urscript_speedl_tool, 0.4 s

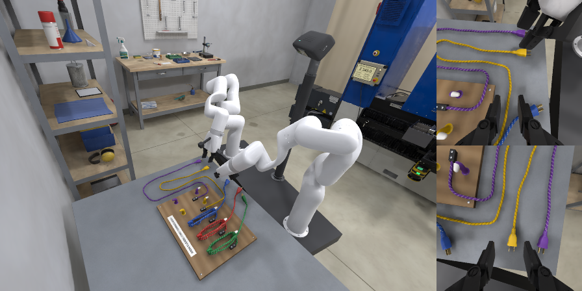R -2 754 979, -25 94 -24, -71 0 71, 46. L 69 755 841, -41 79 46, 74 0 67, 28. Camera 858, 4 56 82, 100 -8 0

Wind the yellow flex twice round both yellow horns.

speedl(in_tool([-0.068, 0.021, 0.130, -0.01, -0.09, 0.04]), a=5) # right
rq_move(123) # right
speedl(in_tool([-0.006, 0.005, 0.161, -0.02, 0.00, 0.03]), a=5) # left
rq_move(185) # left
